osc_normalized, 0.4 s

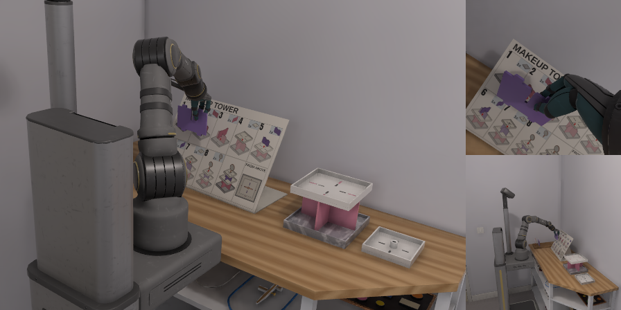R 547 273 236, 12 25 -96, 99 -5 11, 0, tips 13 33 104, 18 44 105, 3 44 105. Base. Camera -760 -715 736, 78 51 -36, 56 -82 6

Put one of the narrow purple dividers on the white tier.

[0.110, -0.532, 0.201, 0.001, -0.003, 0.015, 1.00, 0.000, 0.000, 0.000, 0.000, 0.000, 0.000, 0.000, 0.000, 0.000, 0.000, 0.000, 0.000]
